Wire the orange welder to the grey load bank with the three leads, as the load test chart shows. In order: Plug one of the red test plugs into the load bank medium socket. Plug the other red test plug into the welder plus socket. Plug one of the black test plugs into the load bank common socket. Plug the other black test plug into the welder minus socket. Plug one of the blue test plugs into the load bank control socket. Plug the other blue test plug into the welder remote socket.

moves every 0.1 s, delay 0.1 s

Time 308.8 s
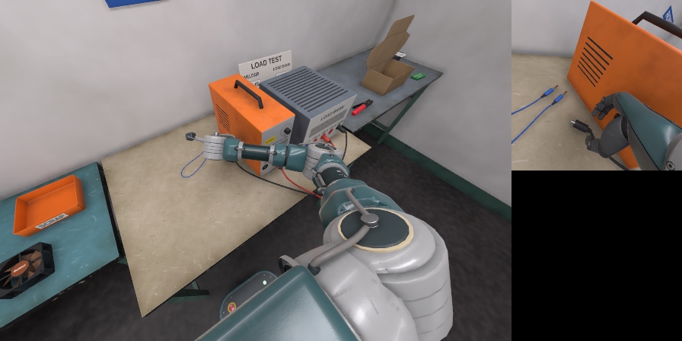C555 R467643375484597518537489592039t515520624i524574625m506574625r490541566l478539559e547597325 E468555

R499521502507507507500e496510493
R499513501504504504500
R499507499
hold
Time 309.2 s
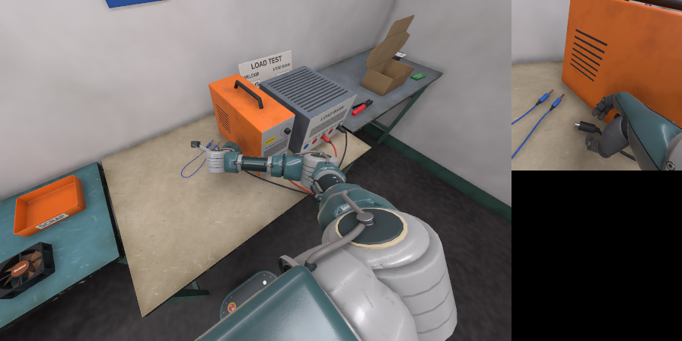C555 R466652377478593529549485586039t515520624i524574625m506574625r490541566l478539559e546602322 E468555

hold
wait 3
R501499500
hold
R501499500
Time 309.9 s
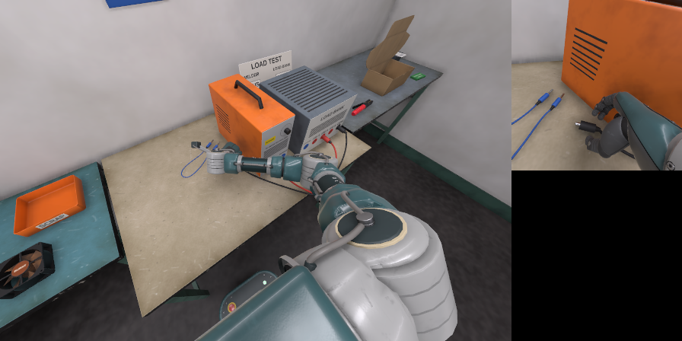C555 R466652377477593530549485586039t515520624i524574625m506574625r490541566l478539559e545602322 E468555

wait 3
R500500499
R500502501
R500504502
R500504502500499500500
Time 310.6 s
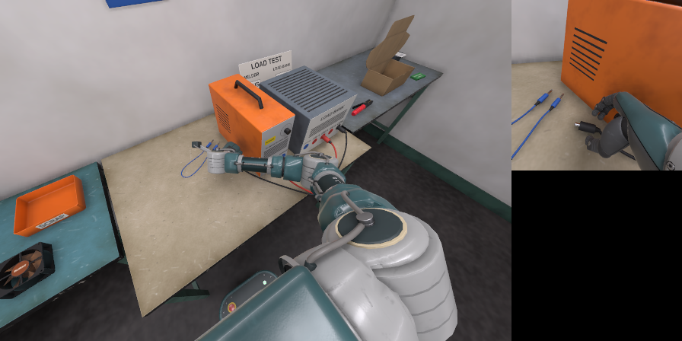C555 R466652378478593530549485586039t515520624i524574625m506574625r490541566l478539559e546602322 E468555

R500504502
R501504503500499500500
R500504502500499500500
R500504502
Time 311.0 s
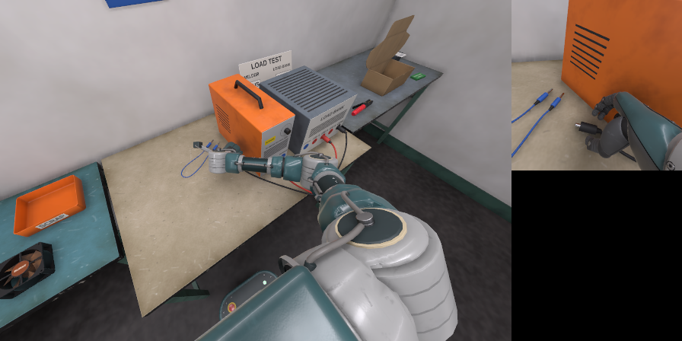C555 R466655379477593529548485586039t515520624i524574625m506574625r490541566l478539559e545603322 E468555

R500505502500499500500
R500505503
R500504502
R501504501
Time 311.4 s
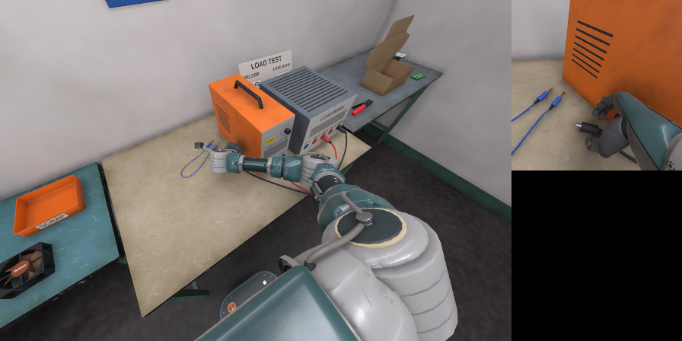C555 R466657381477593529547485587039t515520624i524574625m506574625r490541566l478539559e545603321 E468555

R500505499
R500506498
R499506498
R500506499
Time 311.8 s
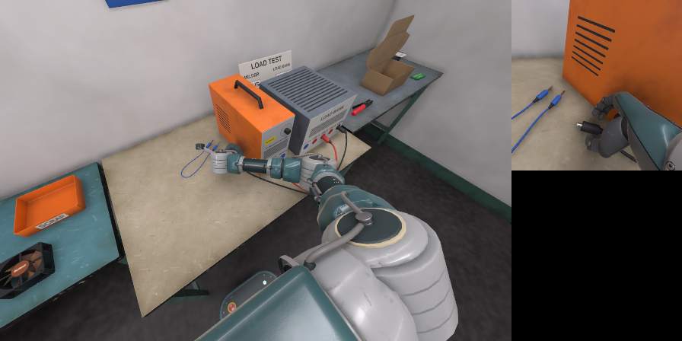C555 R467659381477593529547485587039t515520624i524574625m506574625r490541566l478539559e545604321 E468555

R500505499
R500505499
R500505499
R500505499
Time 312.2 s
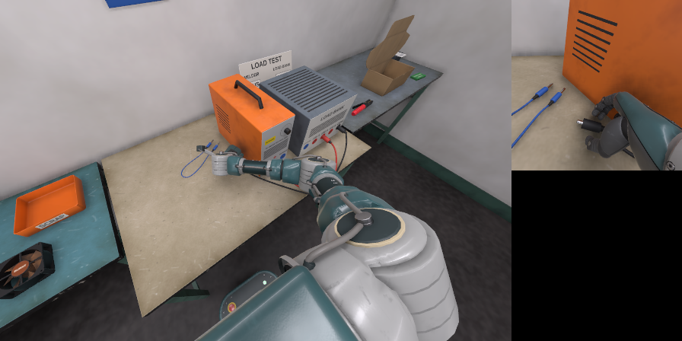C555 R467661381477593529547485587039t515520624i524574625m506574625r490541566l478539559e544605320 E468555

R500505499
R499505499
R499506498
R500506498
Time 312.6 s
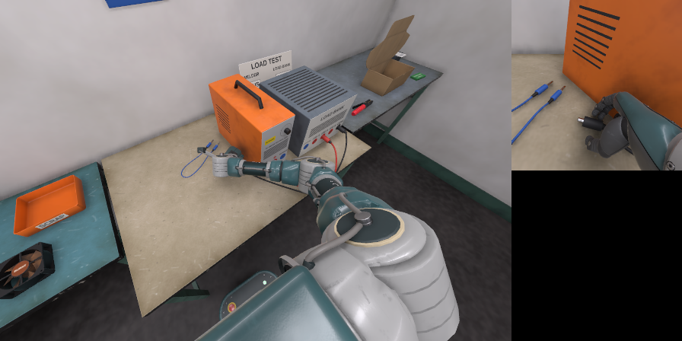C555 R467664381477593529547485587039t515520624i524574625m506574625r490541566l478539559e544605320 E468555

R500499499t500499501
Rt500498501
Rt499497501
hold
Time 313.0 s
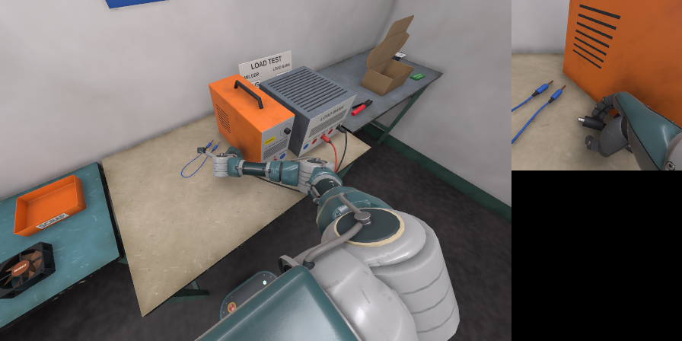C555 R466664381476593528547485587039t515520624i524574625m506575625r490541566l478539559e544605320 E468555

hold
Rt500499500
R500500498t500504500i500497500m500496500
Rt500505500i500496500
Rm500496500
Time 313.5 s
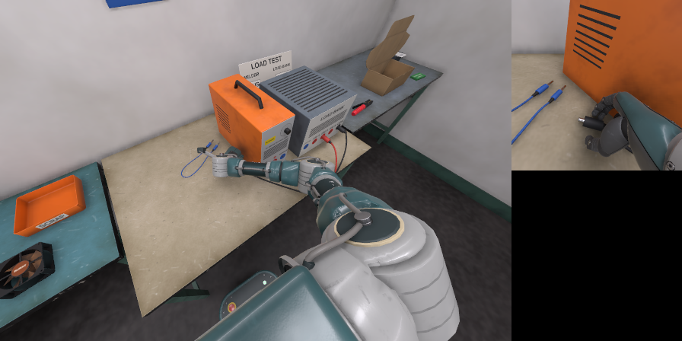C555 R466664381477593528547485587036t515521624i524573625m506573625r490541566l478539559e544606320 E468555

R500500499t500504500i500497500m500501500
R500500499t500504500i500497500
Rt500504500i500497500
Rt500504500i500496500
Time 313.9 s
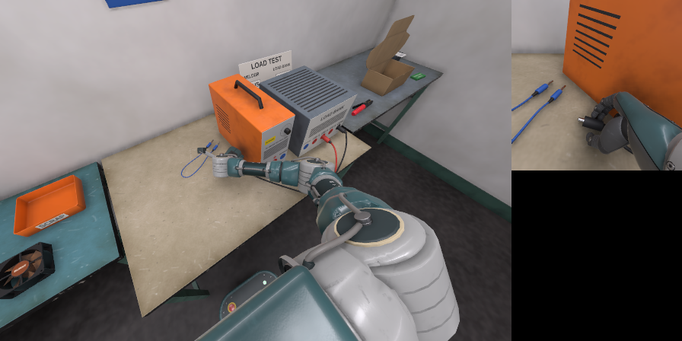C555 R467664381477593529547485587029t516527624i524569625m506573625r490541566l478539559e544606319 E468555

Rt499504500i500501500
Rt500504500
Rt500504500i500502500
Rt500504500
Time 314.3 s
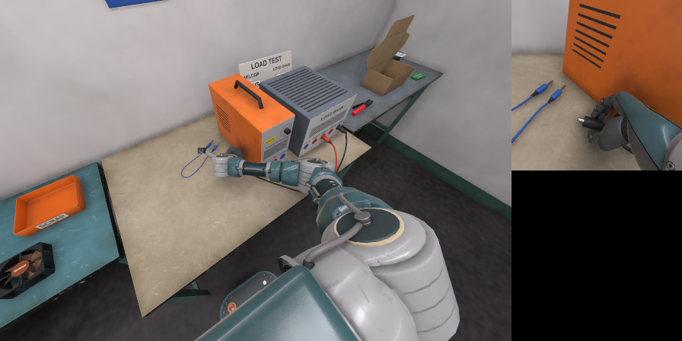C555 R467664381477593529547485587025t515532624i524569625m506573625r490541566l478539559e544606319 E468555

Rt500504500
Rt500504500i500501500
Rt500504500
Rt500504500
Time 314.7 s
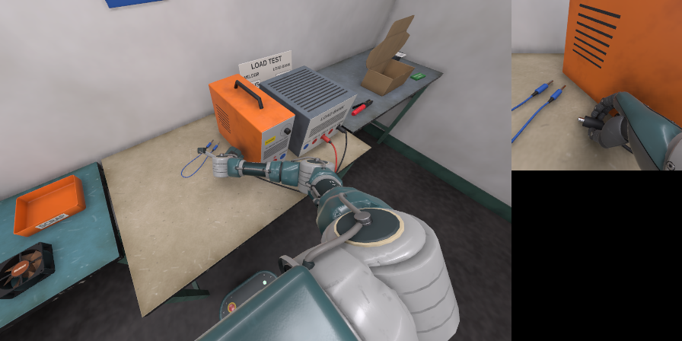C555 R467664381477593529547485587021t515536625i524570625m506573625r490541566l478539559e544606319 E468555

Rt500503499i500499500m500498500l501500500
Rt501513495i499493499m500493498r500500498l501500498
Rt502522490i498488497m500488496r500500497
Rt503525488i498487496m500486495l501500497
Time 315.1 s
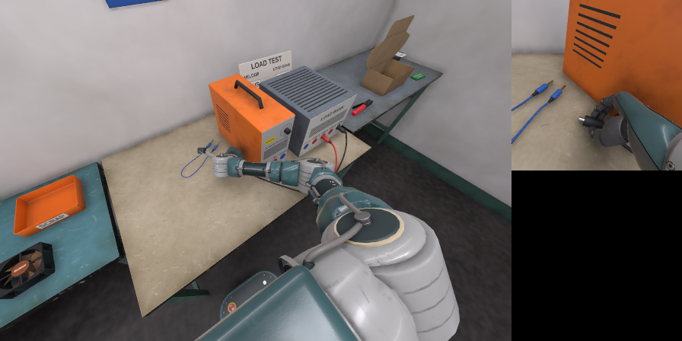C555 R467664381477593529547485587017t515539624i524569625m506573625r490541565l479539558e544606319 E468555

Ri498487496r500500497
R500500499r500500497l501500498
Ri499487497l500500498
R500501498r500500497l500500498
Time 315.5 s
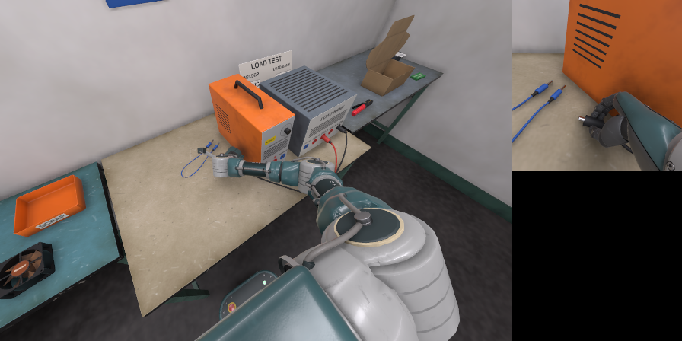C555 R467664381477593529547485587015t515540623i523569625m506572625r490541561l479539555e544606319 E468555

hold
Rr500501497l500501498
hold
R499501499
Rr500501498l500501499
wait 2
Rt502520491i498489497m499488496r499501499l500501499
Rt501514495i499492498m499491498
R500502499t501510497i499494499m500493499
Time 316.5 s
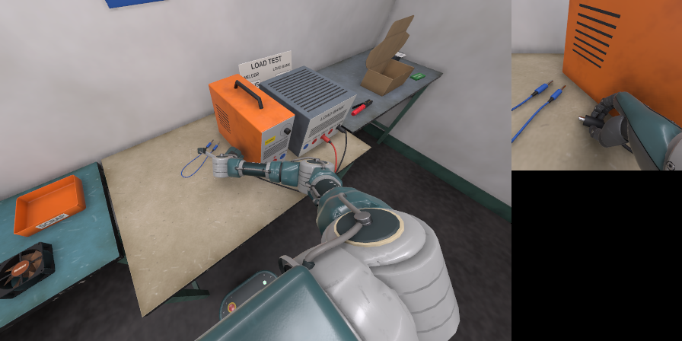C555 R467664381477593529547485587015t516540623i524569625m506572625r490542556l478542551e544606320 E468555

R500503498t500507498i500495499m500495499
Rt500505498i500496499m500496499
R500504498t500504499i500497500m500497499
Rt500503499i499498500r500500501l501500501
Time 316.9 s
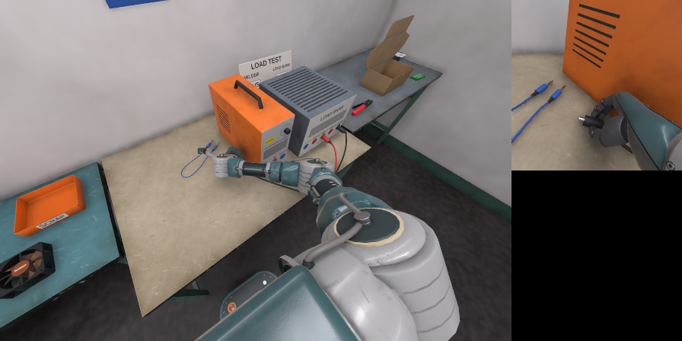C555 R467664381477593529547485587017t515539624i524569625m506572625r490543556l478542551e544606320 E468555

Rt500502499m500497499l501499501
Rm500497499r500500502l501499502
Rr500499502
Rt500502500m500498500r500499502l500499502
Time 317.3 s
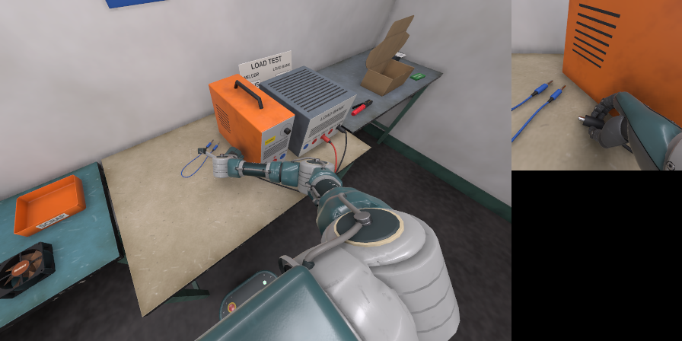C555 R467664381477593529547485587018t516538624i524570625m507572625r490542557l479541552e544606320 E468555

R499503498t500508498i500495499m499495499r500499502
Rt501517493i499490497m499490497r500500501
Rt502524489i498486496m499486495r500501499l501501499
Ri498486496r500501498l501501498
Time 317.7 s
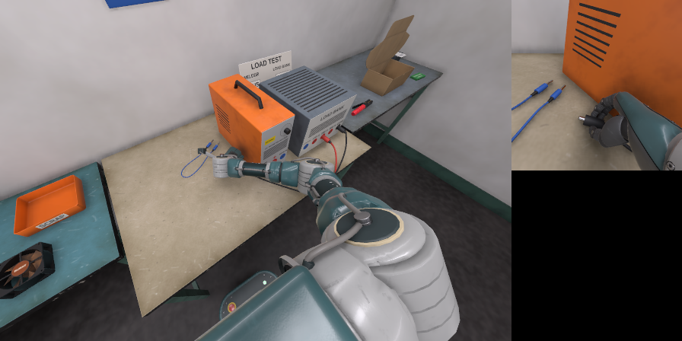C555 R467665381477593529547485587016t515540623i524570625m506572625r490541559l478540554e543606319 E468555

Rt503522490i498485496r500501498
Rr500501498l500501498
hold
R499500497
R497490495
R495477492499499501500
